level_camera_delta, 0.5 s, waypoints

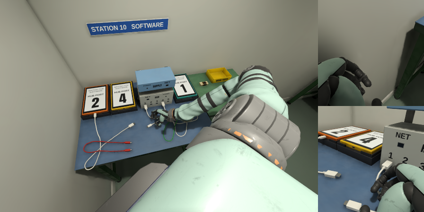R -14 627 360, -57 75 -32, -49 0 87, 15, tips 14 20 91, 14 59 92, 6 37 62. L -238 650 -78, 28 80 53, 95 -31 -4, 14, tips 14 -21 90, 14 -58 91, 5 -37 62. Base. Head -44 51. Camera 657, 2 80 60, 100 -3 0

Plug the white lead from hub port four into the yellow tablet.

R479526491500492499498t500501500i500499500m500500500 L500500500500500500501t500501500i500499500m499500501 B500500500 E501500
